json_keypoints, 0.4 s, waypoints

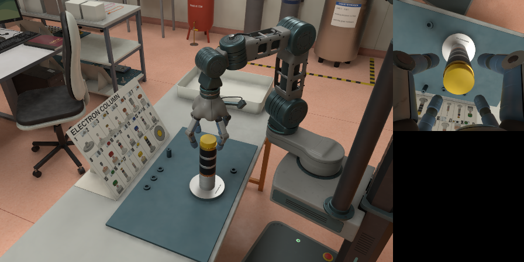R 364 259 249, 0 0 -100, 28 96 0, 90, tips 0 -54 157, 54 0 157, 0 54 157, -54 0 157. Camera -106 949 890, 48 -64 -59, -80 -60 0
{"arm": {"points": [364.3, 259.3, 368.9, 348.9, 206.8, 248.8, 379.8, 312.0, 248.9], "thumb": [0.0, -54.3, 157.2], "index": [54.1, 0.0, 157.0], "middle": [0.0, 54.3, 157.3], "ring": [-54.4, 0.0, 157.3]}}

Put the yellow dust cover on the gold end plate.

{"arm": {"points": [371.4, 238.0, 416.3, 355.9, 185.1, 296.3, 387.0, 290.9, 296.4], "thumb": [0.0, -55.0, 156.9], "index": [54.9, 0.0, 156.8], "middle": [0.0, 55.3, 157.3], "ring": [-54.9, 0.0, 157.3]}}
